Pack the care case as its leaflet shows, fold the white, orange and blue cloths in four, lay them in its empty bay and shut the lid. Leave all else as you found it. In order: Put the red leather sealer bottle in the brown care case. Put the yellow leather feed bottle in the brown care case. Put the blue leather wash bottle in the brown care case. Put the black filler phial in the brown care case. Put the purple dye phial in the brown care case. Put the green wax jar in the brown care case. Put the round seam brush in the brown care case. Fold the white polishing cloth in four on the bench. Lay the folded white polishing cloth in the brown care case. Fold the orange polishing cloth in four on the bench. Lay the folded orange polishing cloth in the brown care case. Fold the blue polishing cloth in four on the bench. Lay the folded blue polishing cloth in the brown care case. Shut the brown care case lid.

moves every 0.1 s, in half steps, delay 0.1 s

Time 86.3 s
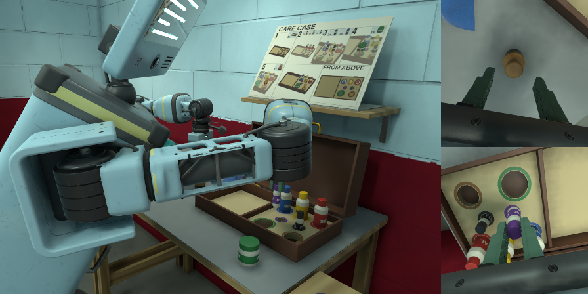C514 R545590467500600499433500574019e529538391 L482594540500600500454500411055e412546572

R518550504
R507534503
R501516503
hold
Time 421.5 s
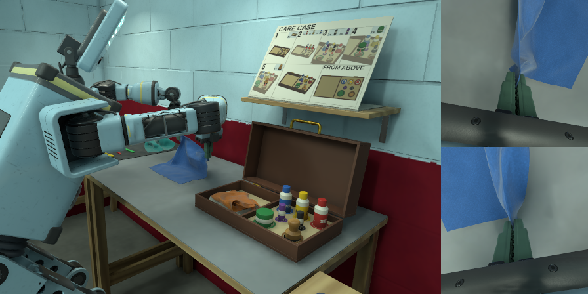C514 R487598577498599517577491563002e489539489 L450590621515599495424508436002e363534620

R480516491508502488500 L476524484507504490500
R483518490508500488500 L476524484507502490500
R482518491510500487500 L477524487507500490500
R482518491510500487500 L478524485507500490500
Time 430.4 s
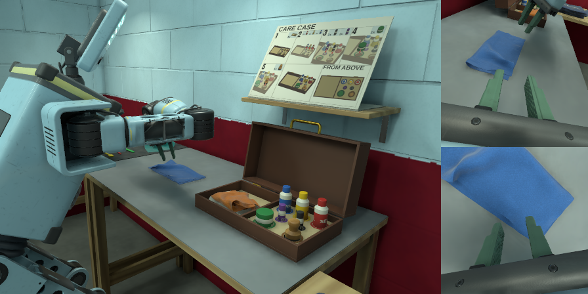C514 R447598573523595521597476502032e483546501 L396589619574528439436500423031e288553621

hold
hold
hold
R500502504499504502500
R498502510499508502500
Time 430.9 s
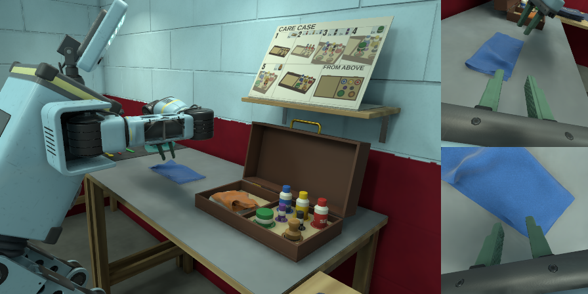C514 R447598573523595521597476501032e483546502 L396589619574528439436500423031e288553621

R491504518499516506500
R489506528498522508503
R487508532498526510500
R486508533496526509500
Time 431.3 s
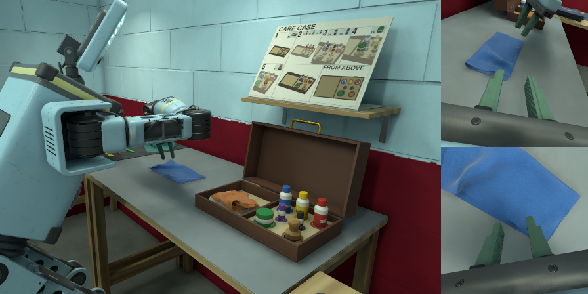C514 R445599578521596517597481489035e479547507 L396589619574528439436500423031e288553621

R486508533496526509500
R485508535498528510503
R488506534498528510500
R486506533498526510500
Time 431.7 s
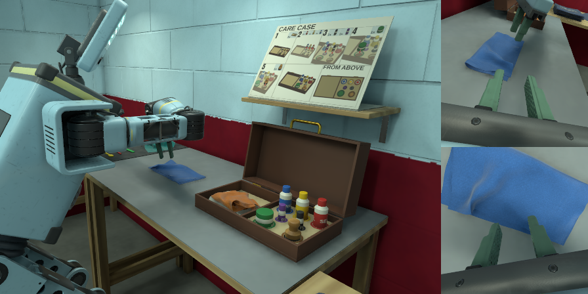C514 R442601585517598510594487469038e472549514 L396589619574528439436500423031e288553621

R486508533498526510500
R486508533498526508500
R485506535498526508500
R485506535498528510504
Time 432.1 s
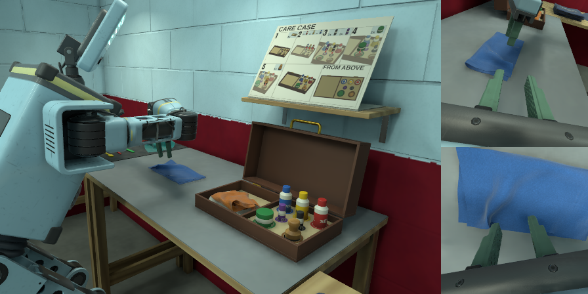C514 R439602592511599505587493451038e465551521 L396589619574528439436500423031e288553621

R485506535498528510500
R485508535498526510504
R486508533498526510500
R487506532498524508500
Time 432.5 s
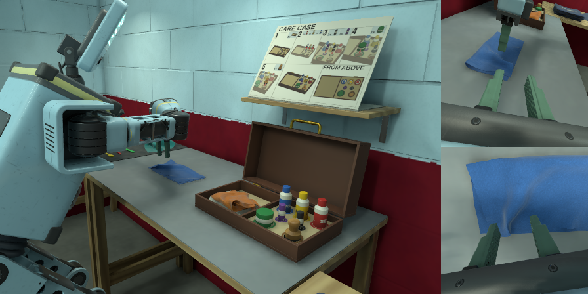C514 R436604600504600501576497435043e457552527 L396589619574528439436500423031e288553621

R491504524499518506500
R493502514500512504500
hold
R499500502
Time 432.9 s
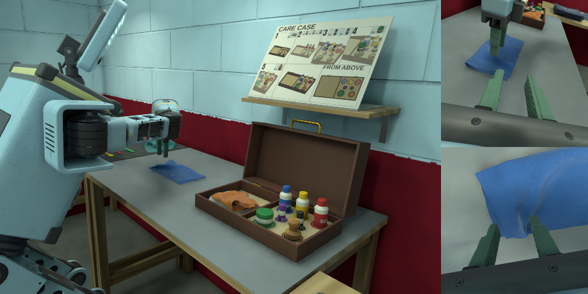C514 R434605604500600500567500426043e452553529 L396589619574528439436500423031e288553621

hold
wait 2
R504500497 B500502500
R508500493 B500505500
R510500489 B501508500
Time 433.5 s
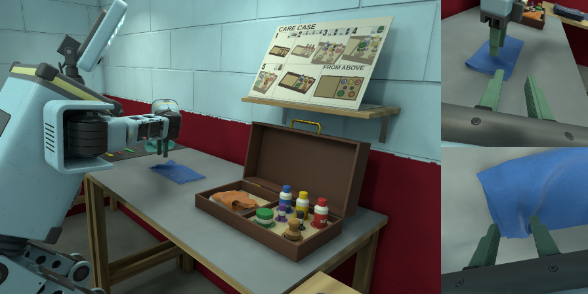C514 R434605604500600500567500426043e453553529 L396589619574528439436500423031e287553621

R510500485 L497500501 B501511500
R514500480 B501513499
R517500479 B501513499
R517500479 B502513500
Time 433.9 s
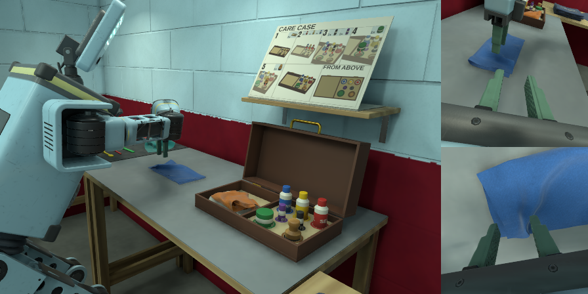C514 R434605604500600500567500426043e455553530 L393589623574528439436500423031e284553626

R516500481 B502513500
R512500484 B501511500
R508500488 B500508499
R505500489 B500505500
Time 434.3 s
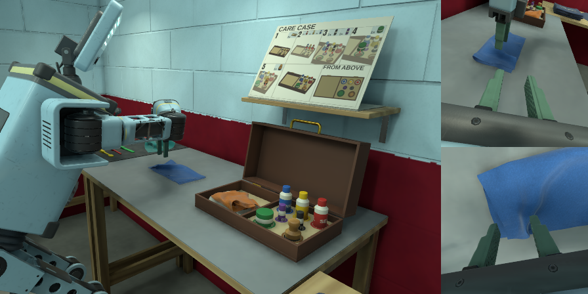C514 R433605605500600500567500426043e456554530 L389589627574528439436500423031e281553629

hold
hold
hold
hold
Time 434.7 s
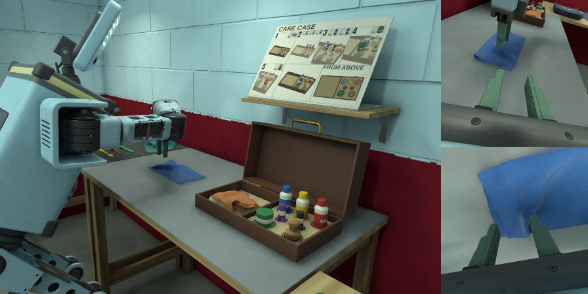C514 R434605604500600500567500426043e457554530 L389589628574528439436500423031e281553630

hold
R498504504
R497510507498500499500
R495520515
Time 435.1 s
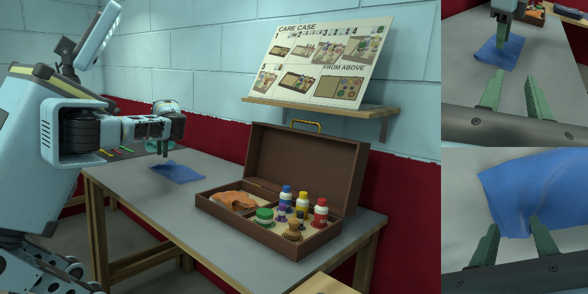C514 R433606605500600500567499426043e456554531 L389589628574528439436500423031e281553630

R491528523497500496500
R491534524497500496500
R491536523497500496500
R495538515
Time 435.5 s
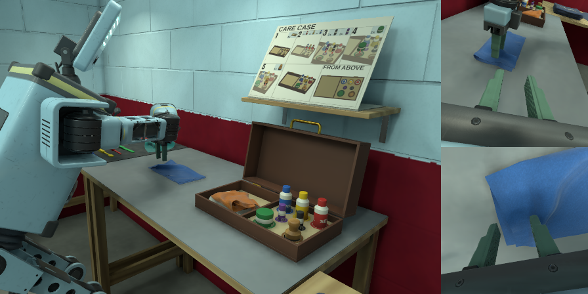C514 R431613610503600497567496426043e448556536 L389589628574528439436500423031e281553630

R497536507
R499530502500500500500
R501518503
R500508500
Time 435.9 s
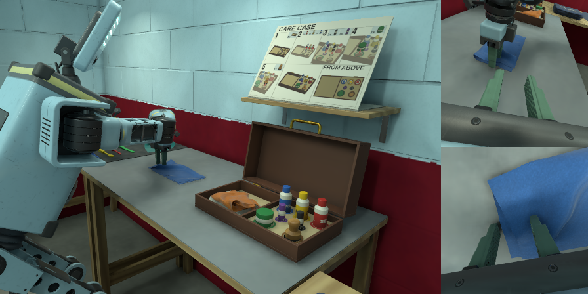C514 R431619611503600497567496426043e446559537 L389589628574528439436500423031e281553630

hold
hold
hold
R501502498500500500497
R504502497498500499493
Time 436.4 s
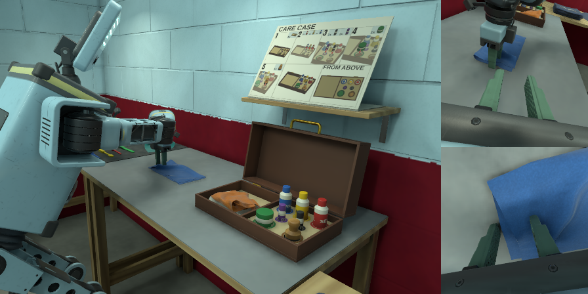C514 R431619610503600497567496426041e446559537 L389589628574528439436500423031e281553630

R504502497
R504502497500500500495
R504502497500500500500
R504502497498500499496
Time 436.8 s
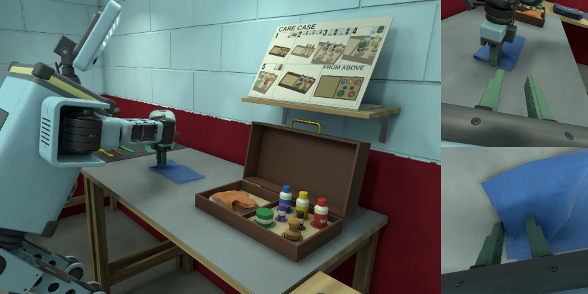C514 R432619610503600496567495426031e446559536 L389589628574528439436500423031e281553630

R504502497
R504502497498500499496
R504502495
R504502495499500497496
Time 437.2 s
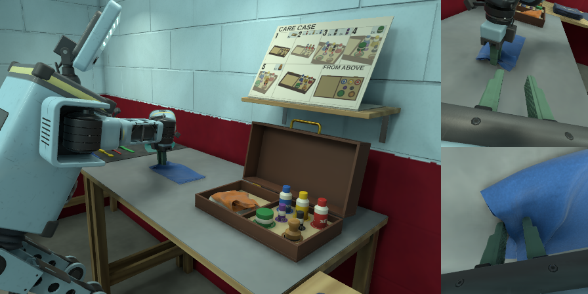C514 R432619609504600495567494426024e446559536 L389589628574528439436500423031e281553630

R504502495
R502502496498500499496
R504502497496500498500
R504502497496500498495
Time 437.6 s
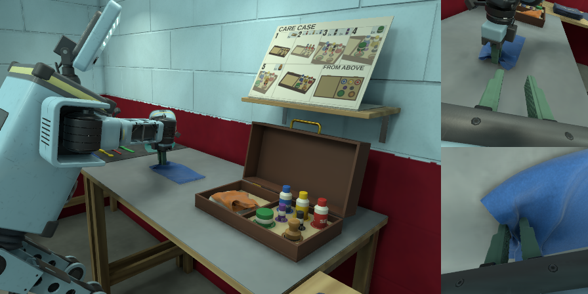C514 R433619608506600494567492426016e446559536 L389589628574528439436500423031e281553630

R504502495497500496500
R504502495497500496497
R504502495495500496500
R504504497495500496497
